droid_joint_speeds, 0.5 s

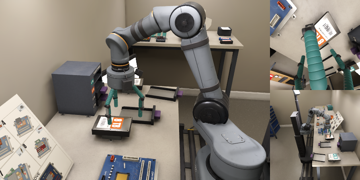R joints 70 -55 14 106 -20 71 -126, 427 -233 93, 1 -1 -100, 100 2 1, 128. Torso joints 674. Base. Camera 269 511 592, 13 -88 -45, -99 -14 -1

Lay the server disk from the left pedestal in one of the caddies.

[0.02, -0.03, 0.09, 0.10, 0.11, -0.23, 0.06, 0.00, 0.000, 0.000, 0.000, 0.000]
